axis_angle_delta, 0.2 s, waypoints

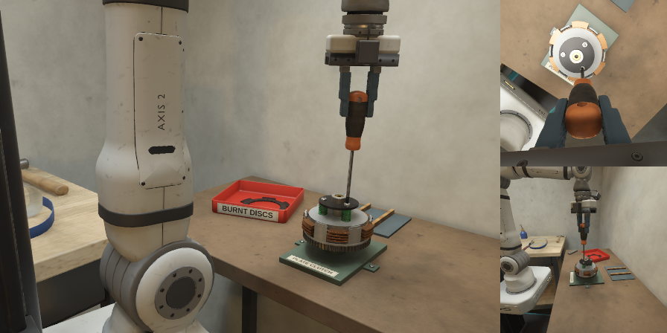R 442 2 290, 1 2 -100, 78 -63 0, 31. Camera -158 -445 384, 61 75 -26, 78 -63 2

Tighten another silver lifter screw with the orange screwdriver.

position: -0.1 0.2 -0.3; rotation: 0.01 0.00 -1.00 32.7; gripper: 0.0
